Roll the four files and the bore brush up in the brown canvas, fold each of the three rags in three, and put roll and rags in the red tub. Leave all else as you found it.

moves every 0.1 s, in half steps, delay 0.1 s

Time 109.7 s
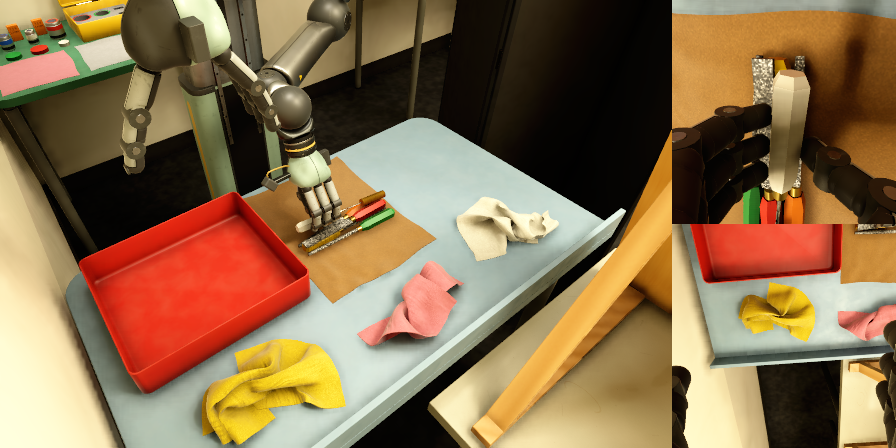C544 R465565357500600500580500560126t500425645i523574647m500574647r477574647e398474386 L489661423518595475446531578018t500519645i523484646m500483646r477483646e496597518

L499510502
L501506503
hold
hold
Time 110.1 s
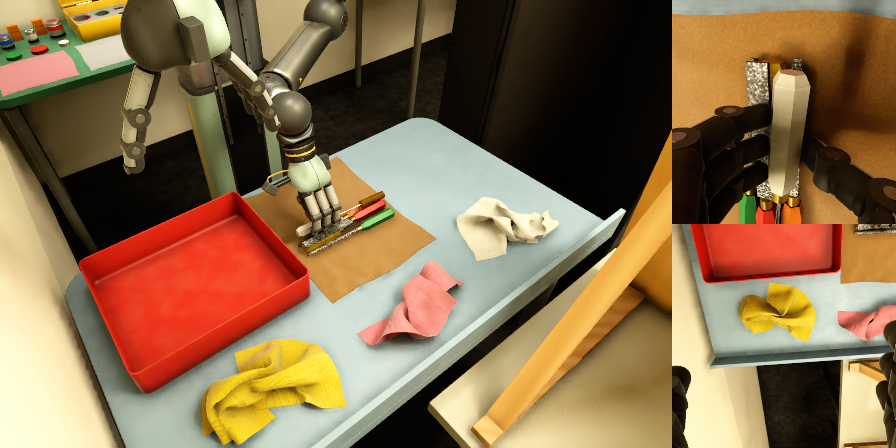C544 R464565357500600500580500560126t500425645i523574647m500574647r477574647e398474386 L489664423518595475446531578017t500519645i523484646m500484646r477483646e494597519

hold
Lt500495498i500502499m500503499r500503499
Lt500501500i500501500m500501500r500501500
Li500499500m500499500r500499500
hold
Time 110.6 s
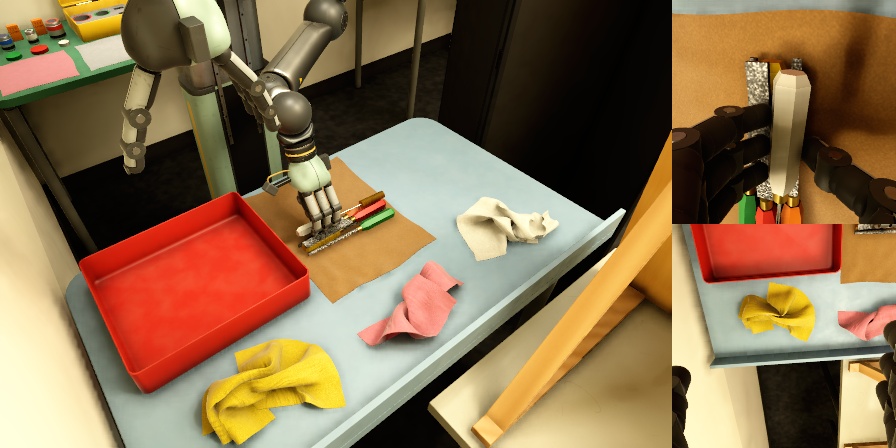C544 R465565357500600500580500560126t500425645i523574647m500574647r477574647e398474386 L489664423518595475446531578019t500520645i523484646m500484646r477483646e494597519

Lt500500499i500498500m500498500r500498500
Lt500501500m500498500r500498500
Lt500503500i500497500m500497500r500497500
Li500497500m500497500r500497500
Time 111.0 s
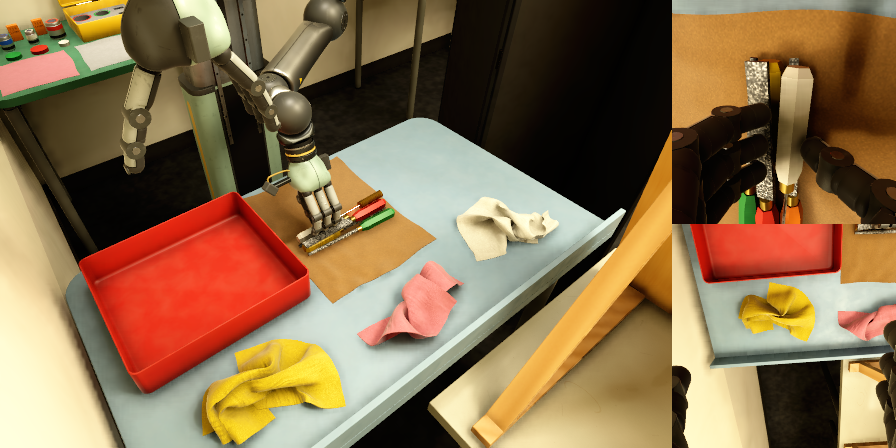C544 R465565357500600500580500560126t500425645i523574647m500574647r477574647e398474386 L489664423518595475446531578022t500521644i523482646m500481646r477481646e494597519

Lt500502500i500497500
Lm500498500
Lr500499500
Li500499500
